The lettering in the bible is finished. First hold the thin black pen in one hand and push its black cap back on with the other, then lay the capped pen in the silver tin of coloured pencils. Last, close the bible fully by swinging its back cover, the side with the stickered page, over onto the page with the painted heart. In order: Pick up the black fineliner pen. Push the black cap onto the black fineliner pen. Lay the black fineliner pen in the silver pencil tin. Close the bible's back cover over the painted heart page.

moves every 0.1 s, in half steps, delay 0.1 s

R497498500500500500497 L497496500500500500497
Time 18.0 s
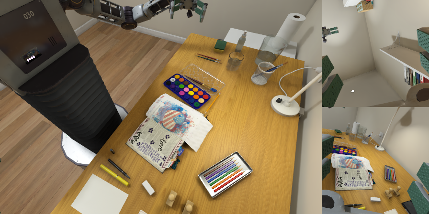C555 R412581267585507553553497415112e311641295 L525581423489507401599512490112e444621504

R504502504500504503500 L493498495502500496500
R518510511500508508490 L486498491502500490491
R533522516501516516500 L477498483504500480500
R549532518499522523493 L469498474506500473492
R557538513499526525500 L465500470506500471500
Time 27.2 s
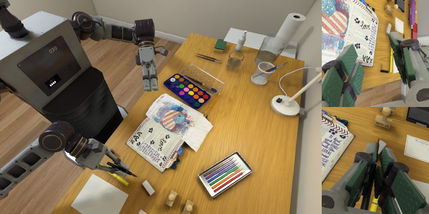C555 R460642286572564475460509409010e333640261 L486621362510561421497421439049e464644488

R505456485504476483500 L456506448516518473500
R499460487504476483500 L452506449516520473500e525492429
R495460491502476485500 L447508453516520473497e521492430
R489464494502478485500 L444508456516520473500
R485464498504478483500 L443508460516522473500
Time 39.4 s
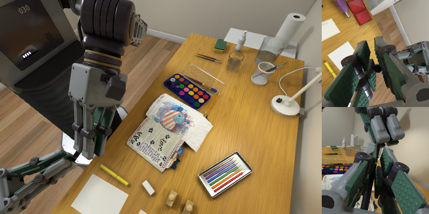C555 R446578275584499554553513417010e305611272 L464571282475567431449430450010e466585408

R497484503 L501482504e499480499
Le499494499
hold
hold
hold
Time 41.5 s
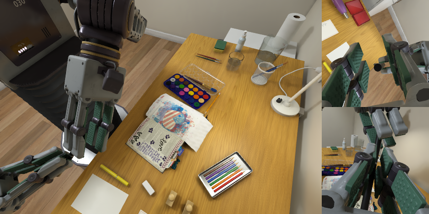C555 R445576275584499554553513417010e305607272 L464568282474567430450429451032e466581409

R485520484 L510470532
R484530479 L512462543501500499505
R509534486496502504500 L508464563
R551534503488506508500 L500478578
R584530519482510510500e559496476 L493496592e518534556
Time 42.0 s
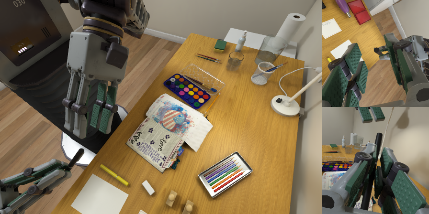C555 R444582271584500553553513416010e304609274 L466561291475567430449430450037e470579414

R601530526480514510500e582514486 L487506600
R602528527480514510500e584510486 L483510604501502501505
R601526526481512512500e585494481 L479512602503502500500
R599526524479512513500e586484479 L479512602503502500503
R599528524479512513500 L479512602503502500500
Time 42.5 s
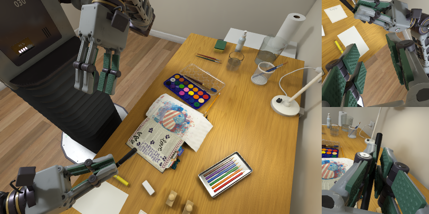C555 R469591276588516544544504410010e323609270 L463563316475568430449430450042e474589432

R603528526479514513500 L481514605503502500503
R606528526478514514500 L481512608
R609530526475512514500 L481512605503502500500
R609530526474512515500 L484510587
R608530525476512516500 L488508559
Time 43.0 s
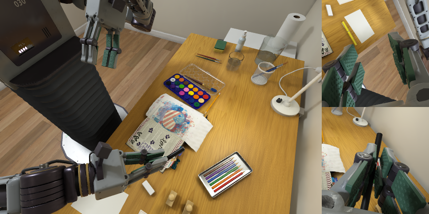C555 R493599281589533532536493407010e348605269 L459566339476568431449431449049e473596454

R608528525476512516500 L493502528
R606530523475512517500
R606528523475512517500 L497498500
R602526521476510518500
R588520521479510516500
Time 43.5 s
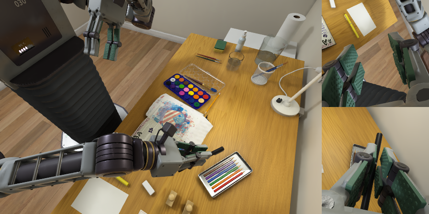C555 R522609287585551516530478407010e378599278 L457567349475569432448431449049e473598461

R577516520481508514500
R568514517482508513500
R560512513485506510500
R549510510487506509500
R527504506
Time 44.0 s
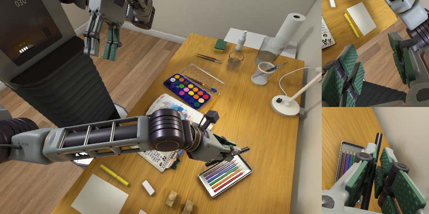C555 R546616292577564500528467410010e401587295 L457568350475569432448431449049e473598461

R507496505496502501500
hold
hold
R496496498
hold
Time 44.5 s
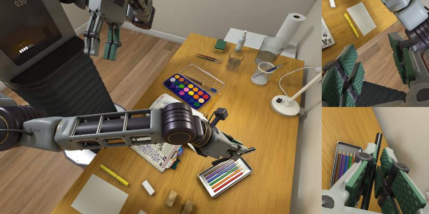C555 R550617293575566496527464411010e405583300 L457568350475569432448431449049e473598461

hold
L499498499
L497498497
hold
hold
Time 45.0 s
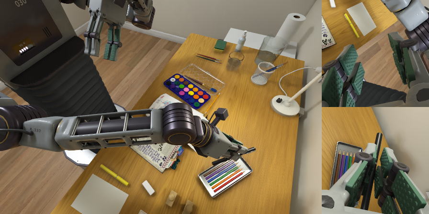C555 R550617293575566496527464411010e405583300 L457568349475569432448431449049e473598461

hold
R496500501 L497500500e498508491
R496510501e506510510 L497510500e498518491
R496524501e506526510 L497526500e499530496
R494538500e506538510 L497540500e499542499
R496548501e506542510 L497550500e497548503
